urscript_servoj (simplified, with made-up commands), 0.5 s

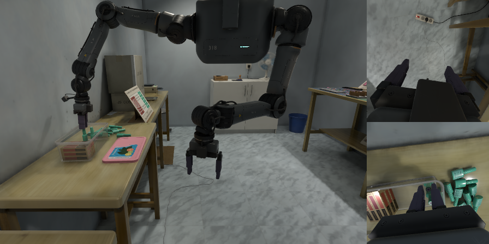R joints -33 111 -35 90 -20 11 -11, 249 -700 88, 4 -10 -99, -93 -38 0, 20. L joints 8 -6 -38 87 -1 -96 39, 390 -38 14, 0 0 -100, 0 -100 0, 94. Torso joints 440. Base. Camera 1043 107 408, -91 -30 -29, -31 95 -1
right: servoj([-0.5722, 1.9292, -0.6112, 1.5668, -0.3404, 0.1998, -0.1865])
right: rq_move(201)
left: servoj([0.1330, -0.1080, -0.6708, 1.5101, -0.0103, -1.6810, 0.6884])
left: rq_move(0)
set_torso([0.440])
set_base([0.000, 0.000, 0.0000])

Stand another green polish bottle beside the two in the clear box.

right: servoj([-0.2738, 2.1238, -1.0031, 1.8705, -0.1238, 0.1636, -0.1022])
left: servoj([0.1315, -0.1065, -0.6709, 1.5086, -0.0103, -1.6780, 0.6884])
set_torso([0.441])
set_base([0.000, 0.000, -0.0001])
